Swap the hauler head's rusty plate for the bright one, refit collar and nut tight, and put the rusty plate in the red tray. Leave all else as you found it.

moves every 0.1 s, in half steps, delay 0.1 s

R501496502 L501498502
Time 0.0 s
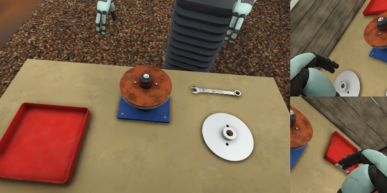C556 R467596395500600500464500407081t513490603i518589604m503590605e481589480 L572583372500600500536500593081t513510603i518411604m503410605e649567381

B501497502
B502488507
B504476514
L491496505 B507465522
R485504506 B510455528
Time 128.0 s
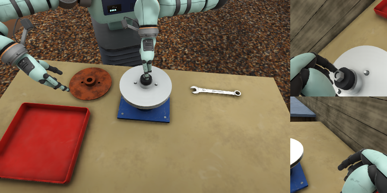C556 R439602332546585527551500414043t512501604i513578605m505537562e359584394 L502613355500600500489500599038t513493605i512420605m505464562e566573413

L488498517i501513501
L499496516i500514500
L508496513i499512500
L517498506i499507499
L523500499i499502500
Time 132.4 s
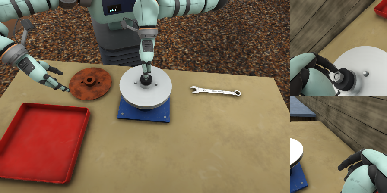C556 R439602331546585527551500414043t512501604i513578605m505537562e359583394 L501614355500600500489500599036t513492605i513424605m505464562e566573413

L499496521i500519498
L509498511i499502500
L516500503i499489501
L520500498i499486502
L520498496
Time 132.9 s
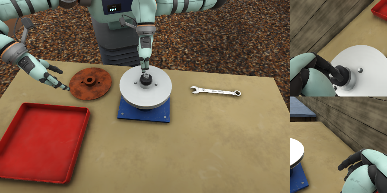C556 R439602332546585527551500414043t512501604i513578605m505537562e359584394 L502613358499600500489500599028t513492605i513440605m505464562e568573414

L523498493i499488501
L523498487i498485500
L520500483i498482500
L509502486i498480499
L493500489i499484499
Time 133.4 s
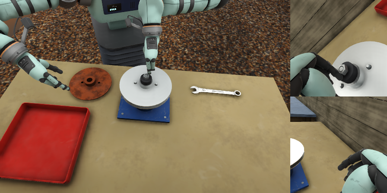C556 R439602332546585527551500414043t512501604i513578605m505537562e360584393 L507613356499600500489500599033t513492605i512430606m505464562e570575415

L484496499i500498500
L480494508i501505501
L481494513i501508501
L481496513i501508501
L482498515i501511501
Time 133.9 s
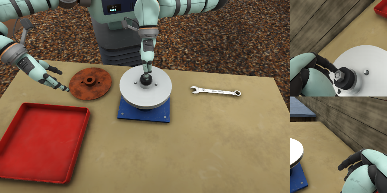C556 R439602332546585527551500414043t512501604i513578605m505537562e359584394 L502613355500600500489500599038t513493605i512421605m505464562e566574413

L486496518i501513500
L496496518i501514500
L508496513i500513500
L516498508i499507500
L523500501
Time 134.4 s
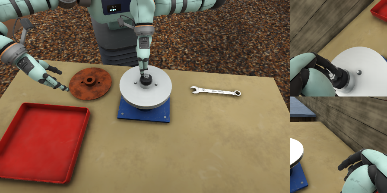C556 R439602332546585527551500414043t512501604i513578605m505537562e359584394 L500613358500600500489500599031t513493605i514434605m505464562e567573414

L527500496i498500500
L528498492i498495500
L523498489i498491500
L515500486i499488500
L506500489i499486500
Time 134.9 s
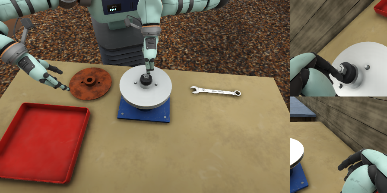C556 R439602332546585527551500414043t512501604i513578605m505537562e359584394 L506613357499600500489500599027t513492605i513441605m505464562e570574415

L494498492i500487500
L485496499i500491500
L482496505i501497501
L487496506i501502501
Li502506501
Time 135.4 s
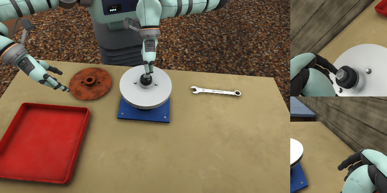C556 R439602332546585527551500414043t512501604i513578605m505537562e359584394 L504614355500600500489500599037t513493605i511422605m505464562e567574414

Li502508501
Li502510501
Li502510500
Li502511500
Li502512500
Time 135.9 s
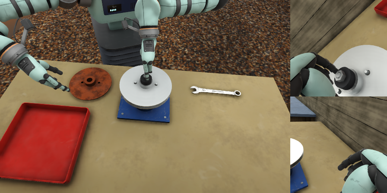C556 R439602332546585527551500414043t512501604i513578605m505537562e359584394 L503614355500600500488500599036t513493605i512424605m505464562e567574414

Li502513500
Li502514500
Li501515500
Li501516500
L497496510
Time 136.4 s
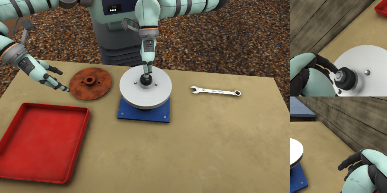C556 R439602332546585527551500414043t512501604i513578605m505537562e359584394 L504614355500600500488500599036t513493605i513425605m505464562e567574414

L489496513i502517499
L482496517i502518499
L480496521i502520499
L488496523i501521499
L503496518i500515498
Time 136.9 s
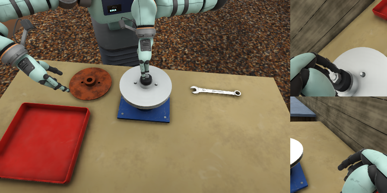C556 R439602332546585527551500414043t512501604i513578605m505537562e359583394 L500614357500600500489500599030t513492605i514437605m505464562e566573413

L510498508i499495501
L516500501i498488501
L520500498i498486501
L522498497
L526498492i499488501
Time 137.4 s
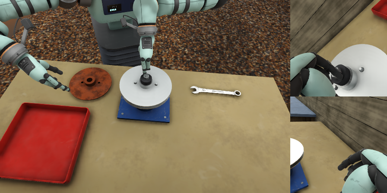C556 R439602332546585527551500414043t512501604i513578605m505537562e359584394 L503613358499600500489500599028t513492605i514439605m505464562e569573415

L523498487i498486501
L516500484i498483501
L504500487i499482500
L492498493i500488499
L482494503i500498499
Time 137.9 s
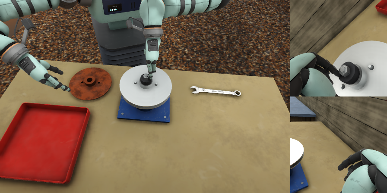C556 R439602332546585527551500414043t512501604i513578605m505537562e359584394 L506614355499600500489500599036t513492605i512424606m505464562e569574415

L481492506i501505500
L491486508i501507500
L499482502t500497500i501502501
L503480490t499492500
L505484478t500490500
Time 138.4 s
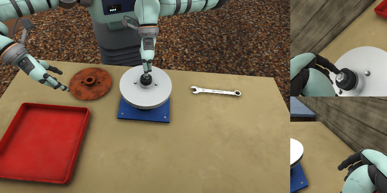C556 R439602332546585527551500414043t512501604i513578605m505537562e359584394 L503612355500600500489500599035t513492605i513425605m505464562e567573414

L504490474t500491500i500499500
L504494476t500502500i500503500
Lt500496499i500511500m500500499
Lt500498500i500504500m500500501
Li500506500
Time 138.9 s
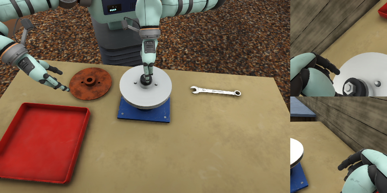C556 R439602332546585527551500414043t512501604i513578605m505537562e359584394 L504610349500600500489500599025t513484605i513429606m505464562e565573413

Lt500498500i500508499m500500501
Lt500498499i500503499
L502498501t501489498i501511499m500500498
Lt499500500i500502500m500499500
Li500504500
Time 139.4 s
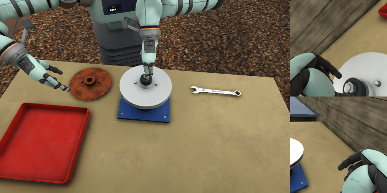C556 R439602332546585527551500414043t512501604i513578605m505537562e359584394 L504610349500600500489500599017t513479604i513436605m505464562e565573413

Lt500499500i500503500
L501502504500516500500t500501500i500502500
L501510503500536500500t500495499i500504499m500501500
L501514503500532500500t500502500i500499500
L501514503t500498500i500502500
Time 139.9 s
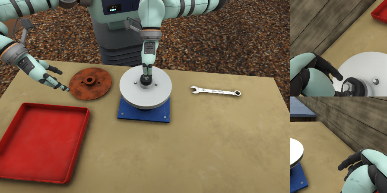C556 R439602332546585527551500414043t512501604i513578605m505537562e359584394 L504611349500600500502500600013t513478604i513441605m505463562e567576413

L501510504t501493499i501508499m500500498
Lt500502501i499498501m500500499
Lt500498501i499502501m500500501
Lt500498500i500501500m500500501
L502498501t502481494i503518494m500500499
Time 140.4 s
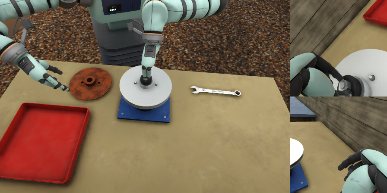C556 R439602332546585527551500414043t512501604i513578605m505537562e359584394 L504614349500600500508500600010t513476604i513444605m505464561e568579414

Lt504468485i506531485m500500497
Lt505464481i506533482
Lt504465481m500500497
Lm500500497
hold
Lm500500497
hold
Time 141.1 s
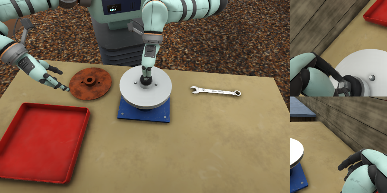C556 R439602332546585527551500414043t512501604i513578605m505537562e359584394 L504614349500600500508500600004t513473604i513448604m506464556e568579414

hold
Lm500500498
L501496503498514499500
L501496503498532499500
L501498503500540500500
L502496501500542500500m500499499e508532502
L502496501500542500500
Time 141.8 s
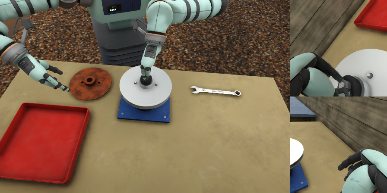C556 R439602332546585527551500414043t512501604i513578605m505537562e359584394 L504614349500600500531500595004t513472604i513448604m506464554e571584415

L501496503500542500500
L501496503500542500500
L501496503500542500500
L501496503500542500500
L501496503500542500500
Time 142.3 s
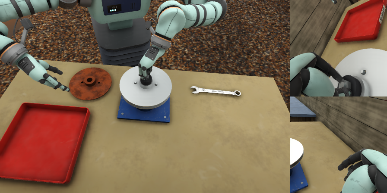C556 R439602332546585527551500414043t512501604i513578605m505537562e359584394 L504614349500600500565500576005t514473604i513448605m506463553e571589415

L501496503500544500500
L499496502500544500500
L499496502500542500500
L501496504500542500500
L499496504500534500500
